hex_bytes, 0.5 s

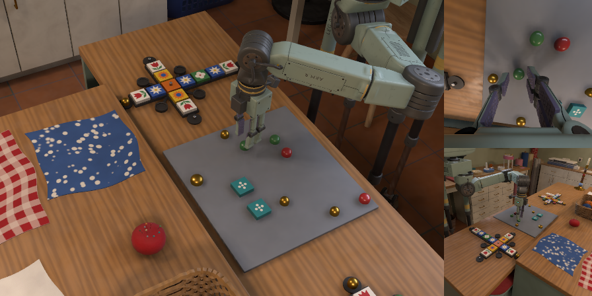R 109 1002 1000, 0 100 0, 67 0 -74, 34. Camera 1054, 4 73 69, 100 -5 0

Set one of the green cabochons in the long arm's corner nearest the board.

7DE80C829800800800B74
